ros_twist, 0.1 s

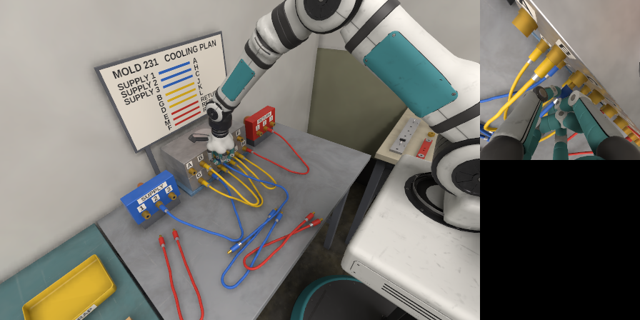R 695 50 126, 23 -3 -97, -14 -99 -1, 14, tips 0 -10 148, -15 4 119, 9 15 150, -8 15 150, 21 7 91. Base. Camera 140 459 678, 57 -53 -63, -73 -68 -9

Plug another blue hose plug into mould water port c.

twist: {linear: {x: 0.030, y: -0.001, z: 0.002}, angular: {x: 0.00, y: 0.00, z: 0.00}}
gripper: {position: 0.000}
thumb: {thumb_x: 0.000, thumb_y: 0.000, thumb_z: 0.000}
index: {index_x: 0.000, index_y: 0.000, index_z: 0.000}
middle: {middle_x: 0.000, middle_y: 0.000, middle_z: 0.000}
ring: {ring_x: 0.000, ring_y: 0.000, ring_z: 0.000}
little: {little_x: 0.000, little_y: 0.000, little_z: 0.000}
cmd_vel: {linear: {x: 0.000, y: 0.000}, angular: {z: 0.00}}
